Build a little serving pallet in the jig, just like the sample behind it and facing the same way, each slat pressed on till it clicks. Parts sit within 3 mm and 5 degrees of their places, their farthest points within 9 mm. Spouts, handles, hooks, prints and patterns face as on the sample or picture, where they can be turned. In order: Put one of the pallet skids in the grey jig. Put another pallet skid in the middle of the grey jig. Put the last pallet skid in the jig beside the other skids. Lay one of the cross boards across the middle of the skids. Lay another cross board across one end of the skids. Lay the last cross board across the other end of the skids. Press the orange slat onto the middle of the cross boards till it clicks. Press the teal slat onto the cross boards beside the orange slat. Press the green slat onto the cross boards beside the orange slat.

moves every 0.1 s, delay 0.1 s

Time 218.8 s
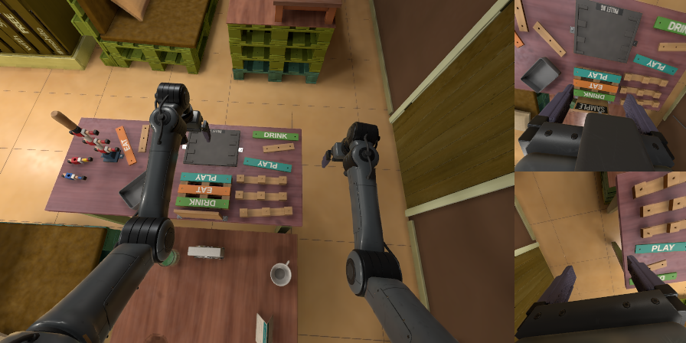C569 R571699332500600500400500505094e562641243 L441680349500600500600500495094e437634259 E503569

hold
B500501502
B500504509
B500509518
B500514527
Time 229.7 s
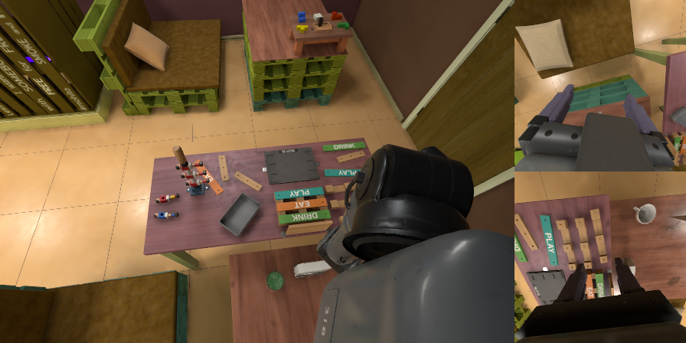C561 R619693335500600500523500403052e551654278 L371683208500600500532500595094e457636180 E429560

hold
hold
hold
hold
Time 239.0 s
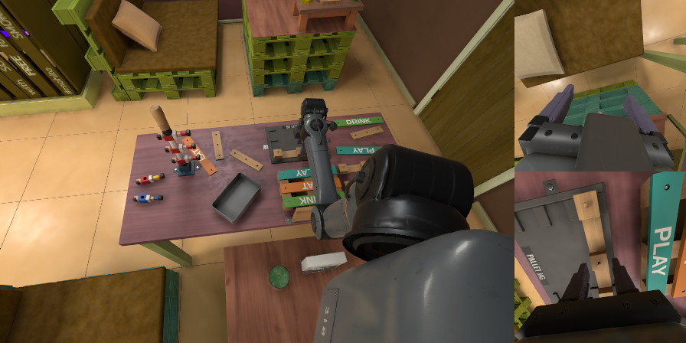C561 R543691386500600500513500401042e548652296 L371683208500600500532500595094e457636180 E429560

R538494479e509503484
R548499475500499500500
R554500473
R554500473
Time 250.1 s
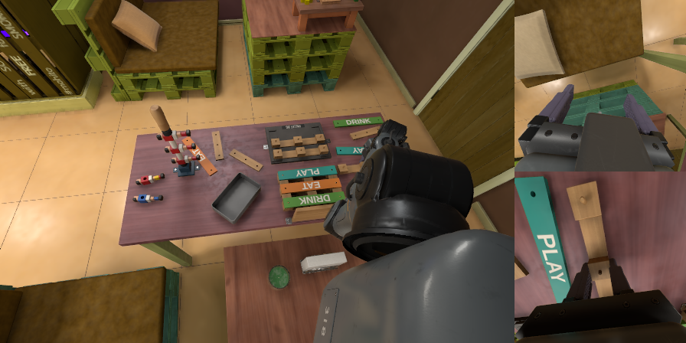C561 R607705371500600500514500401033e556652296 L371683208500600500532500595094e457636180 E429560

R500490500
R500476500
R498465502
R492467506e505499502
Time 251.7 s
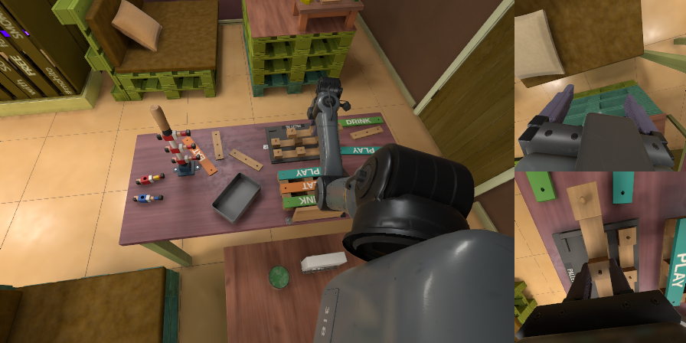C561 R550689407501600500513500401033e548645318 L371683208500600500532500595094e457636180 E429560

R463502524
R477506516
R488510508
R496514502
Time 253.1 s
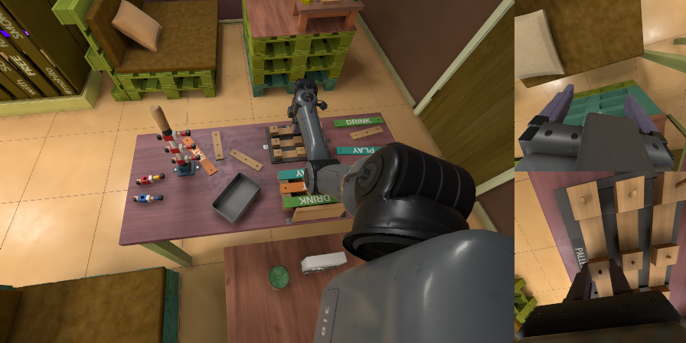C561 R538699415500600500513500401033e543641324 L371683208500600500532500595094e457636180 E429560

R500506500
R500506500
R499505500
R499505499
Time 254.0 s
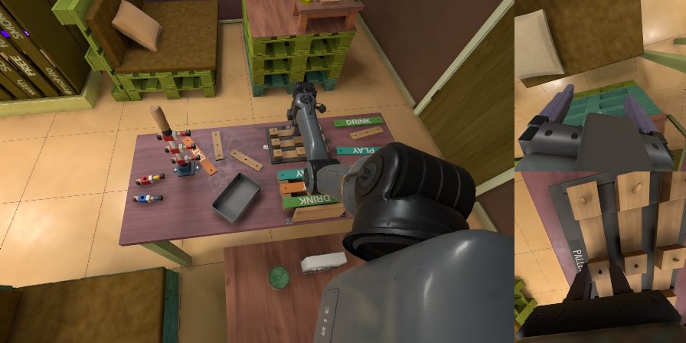C561 R538702415500600500513500401033e543641324 L371683208500600500532500595094e457636180 E429560

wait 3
R500500499500500500510
R500500499500500500509
R500495499
R500488499
R499476499500499500500
R495468500500497500509
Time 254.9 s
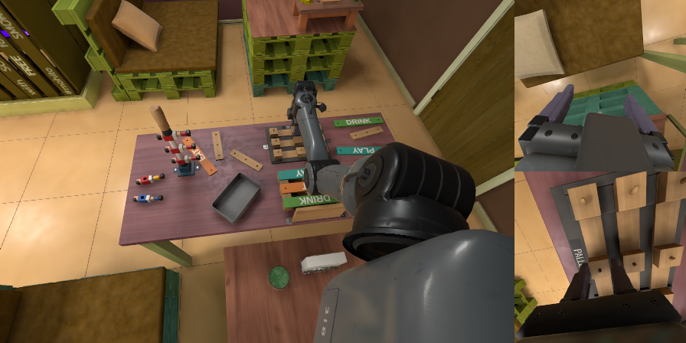C561 R538699414500600500513500401043e543642324 L371683208500600500532500595094e457636180 E429560

R484473498500491500500
R471485495499484500500
R456495491499476500500
R445499489500470500500
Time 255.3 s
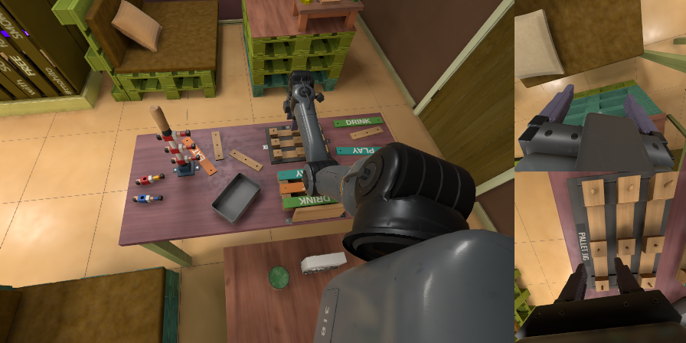C561 R529689413500600500531500405052e539642323 L371683208500600500532500595094e457636180 E429560

R440500489500467500500
R439500489500466500500
R439500489500466501500
R439500489500466501500
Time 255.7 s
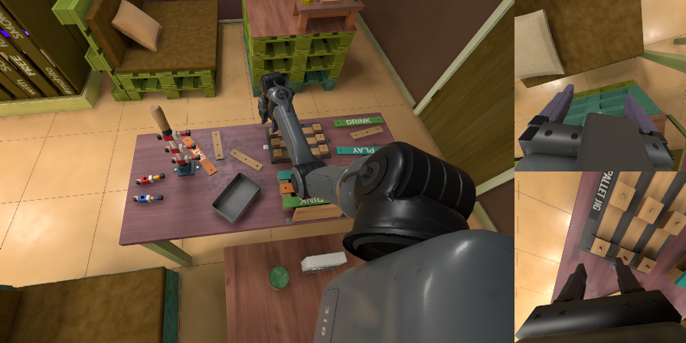C561 R502689408501600500574500432052e530641322 L371683208500600500532500595094e457636180 E429560

R439500488500466500500
R440500488500467500500
R440500489499467501500
R441500490499467501500
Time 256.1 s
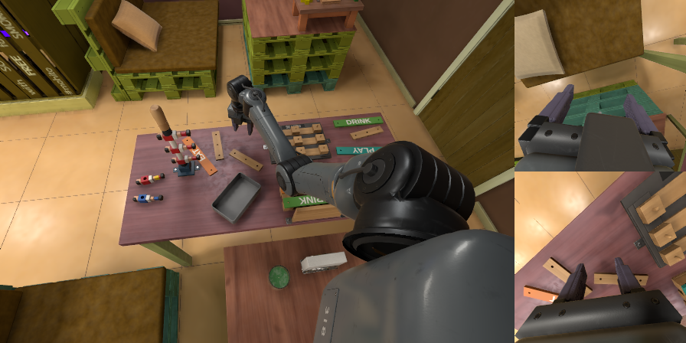C561 R475689402501600500598499478052e519636326 L371683208500600500532500595094e457636180 E429560

R449500491500471501500
R459503492500477501500
R475509495500486500500
R489512498500494500500
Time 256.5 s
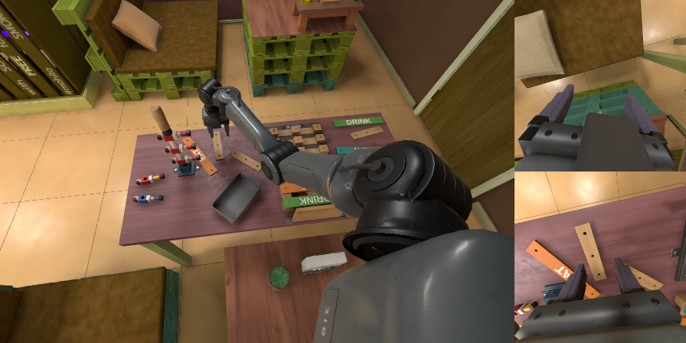C561 R454690398500600500598500519052e511628330 L371683208500600500532500595094e457636180 E429560

R497513500
R500513500e500502498
R500509500e501503497
R500505499e501501499
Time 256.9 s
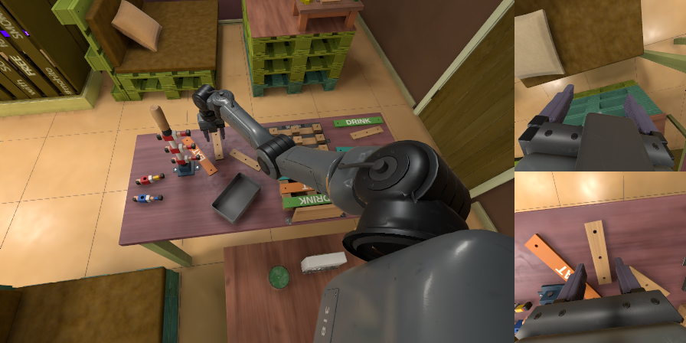C561 R453695398500600499598500522052e510627331 L371683208500600500532500595094e457636180 E429560

hold
R500500501
hold
hold
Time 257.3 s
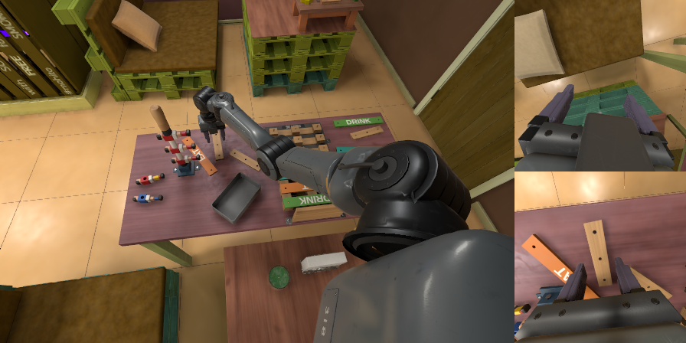C561 R453696398500600500598500522052e510627331 L371683208500600500532500595094e457636180 E429560

R500502500
R501505500
R501511500
R500517500
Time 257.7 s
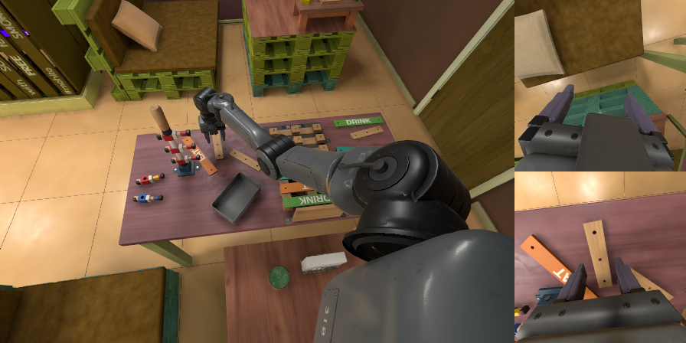C561 R453699398500600500598500522052e510627331 L371683208500600500532500595094e457636180 E429560

R500520500
R501519501501500500462
R501513501
R500507500
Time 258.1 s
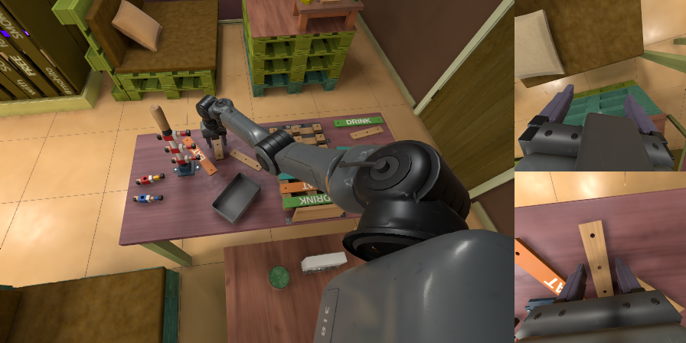C561 R453707398500600500598500522052e509624333 L371683208500600500532500595094e457636180 E429560

hold
hold
hold
hold
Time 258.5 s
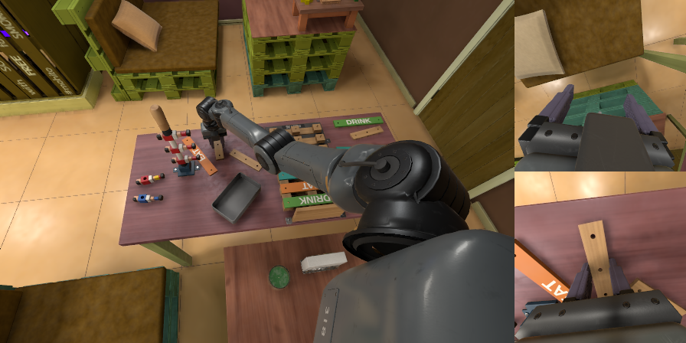C561 R453707398500600500598500522033e509624333 L371683208500600500532500595094e457636180 E429560

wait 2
R499495500
R499487500
R500473500
R503462500
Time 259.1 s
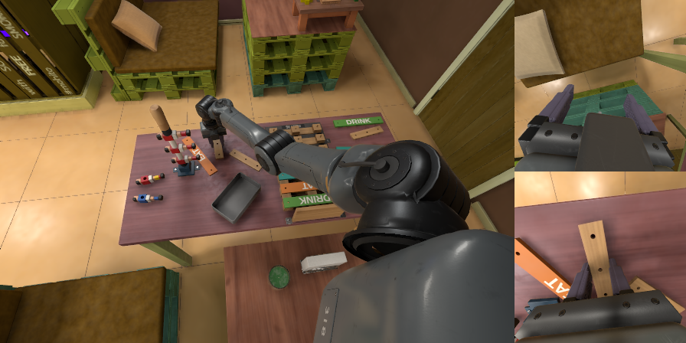C561 R453703398500600500598500522033e511627332 L371683208500600500532500595094e457636180 E429560

R513464499
R525473498499501500500
R541486497499503500500
R554496496499503500500
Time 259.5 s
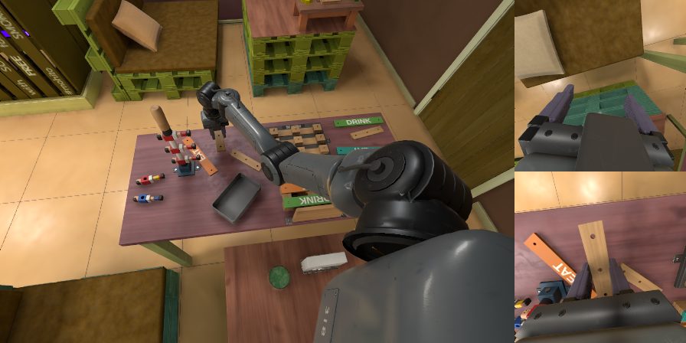C561 R461689398499600500598500520033e516634325 L371683208500600500532500595094e457636180 E429560

R562501495500503500500
R562501496500504499500
R556501497
R546500497499502500500e515511484
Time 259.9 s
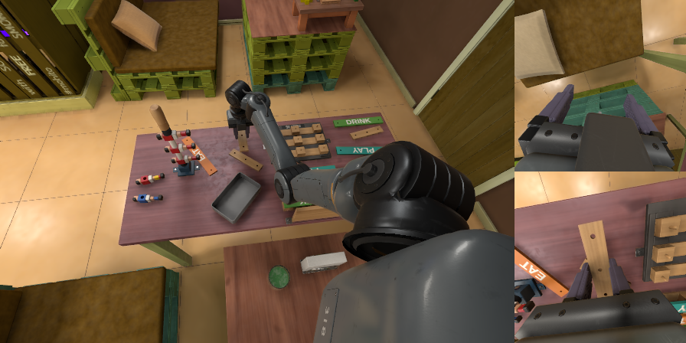C561 R487689396500600500599500515033e525643316 L371683208500600500532500595094e457636180 E429560

R530500498500502500500e511507489
R515501499e506503496
R505500500e502501499
R501500500e500501500
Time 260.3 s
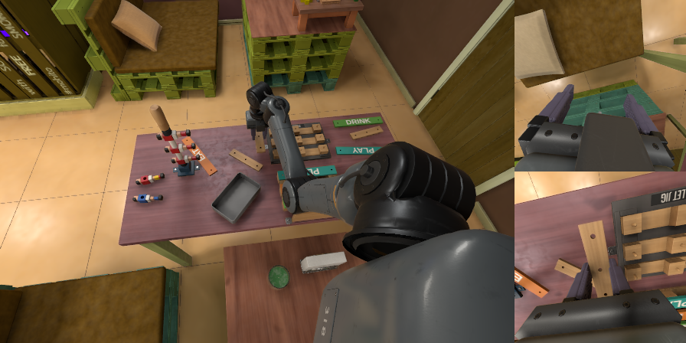C561 R499689395500600501599500513033e528645313 L371683208500600500532500595094e457636180 E429560

hold
hold
B499500500
B492497500
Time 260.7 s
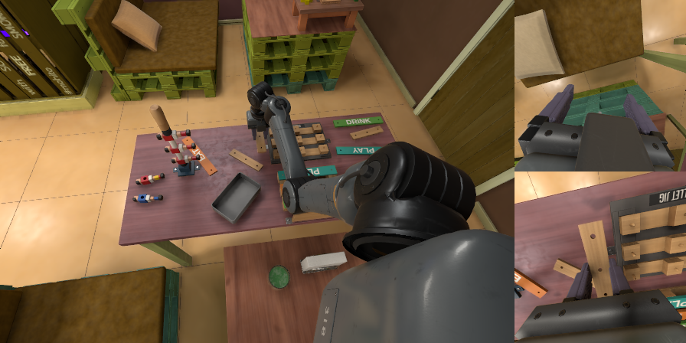C561 R499689395500600500599500513033e528645313 L371683208500600500532500595094e457636180 E429560

B480490500
B467483500
B457479500
B451476500
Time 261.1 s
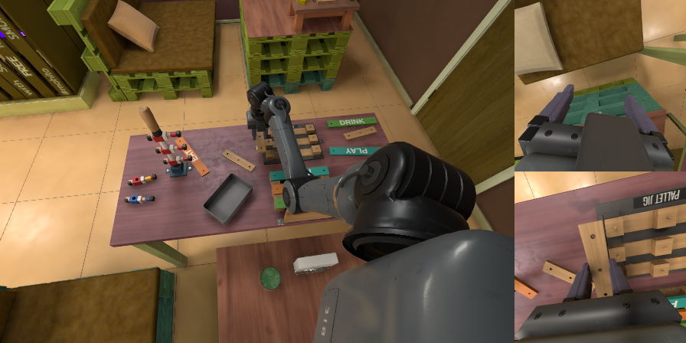C561 R499689395500600500599500513033e528645313 L371683208500600500532500595094e457636180 E429560

B450475500
B453477500
B461481499
B473487499
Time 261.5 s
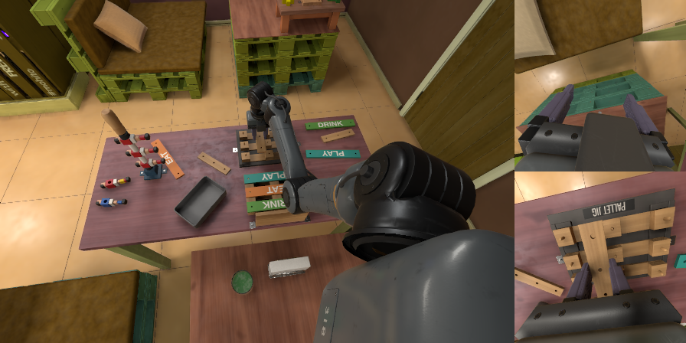C561 R499689395500600500599500513033e527645313 L372683208500600500532500595094e457636180 E429560

B486493500
hold
hold
hold
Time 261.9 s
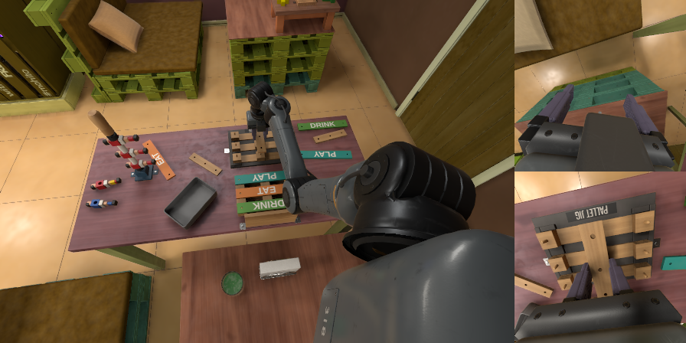C561 R498689395500600500599500513033e528645313 L371683208500600500532500595094e457636180 E429560

hold
hold
hold
hold
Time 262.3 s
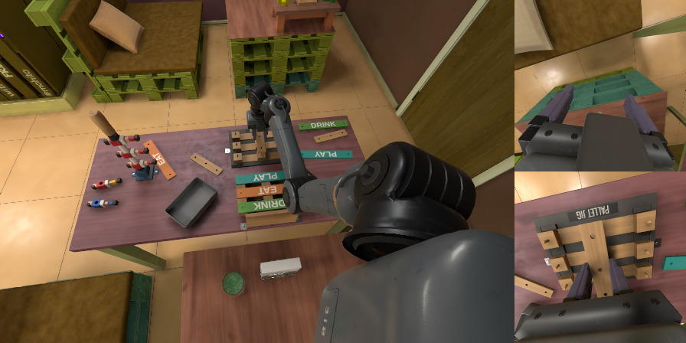C561 R499689395500600500599500513033e528645313 L371683208500600500532500595094e457636180 E429560

R500506500
R501512500
R501513500
R500511500
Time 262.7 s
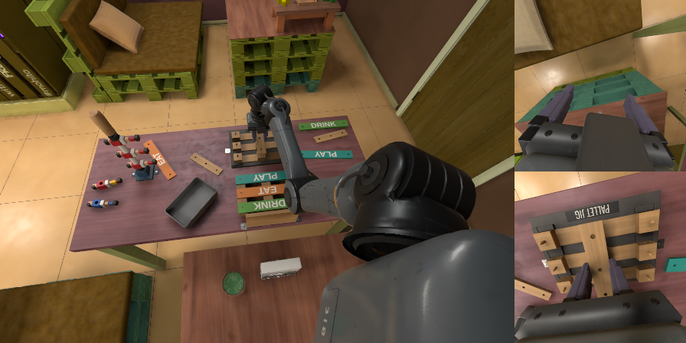C561 R499693395500600500599500513033e530646313 L371683208500600500532500595094e457636180 E429560

R499507500
R500503500
hold
hold
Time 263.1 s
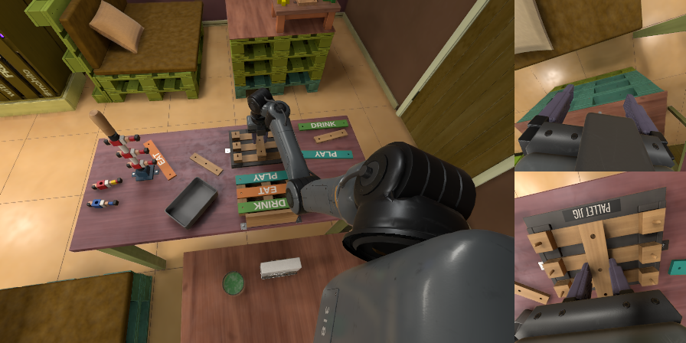C561 R499695395500600500599500513033e530646313 L371683208500600500532500595094e457636180 E429560

R500500500
hold
R500501500
R500502501
R500504501
R500505501
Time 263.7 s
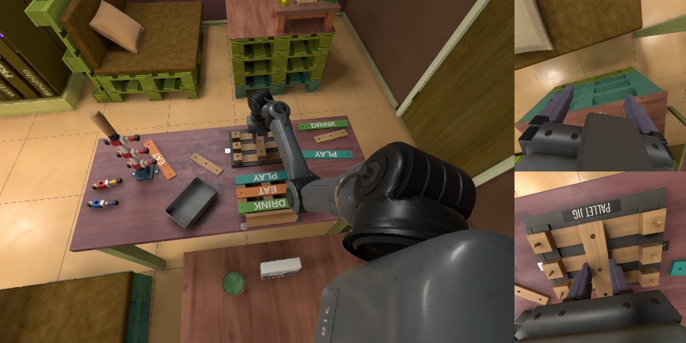C561 R499696395500600500599500513033e531646313 L371683208500600500532500595094e457636180 E429560

R501506500
R501505499
R500505499
R500505499
